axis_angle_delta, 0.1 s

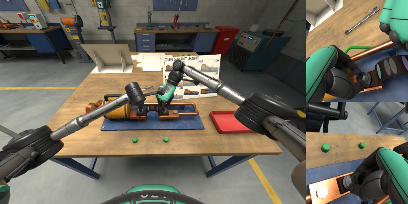R 479 -67 102, 0 0 -100, -72 69 0, 5, tips 14 33 125, 15 61 126, 7 45 63, -10 43 56, -22 42 51. L 475 72 103, 1 -1 -100, -96 -27 -1, 5, tips 16 -34 124, 16 -63 125, 6 -45 63, -10 -43 56, -22 -42 50. Base. Head 0 42. Camera 103 0 520, 71 0 -70, 0 -100 0

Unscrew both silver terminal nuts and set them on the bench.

right position: 0.0 -0.1 -0.2; rotation: 0.00 0.00 -1.00 25.6; gripper: 0.7; thumb: 0.0 0.0 0.0; index: 0.0 0.2 0.0; middle: 0.0 0.0 0.0; ring: -0.1 0.0 0.0; little: 0.1 -0.1 0.1
left position: 0.0 0.1 -0.1; rotation: 0.01 0.01 -1.00 26.3; gripper: 0.7; thumb: 0.0 0.1 0.0; index: 0.0 0.0 0.0; middle: 0.0 0.0 0.0; ring: 0.0 0.1 0.0; little: 0.1 0.0 0.0
base: 0.0 0.0 0.0
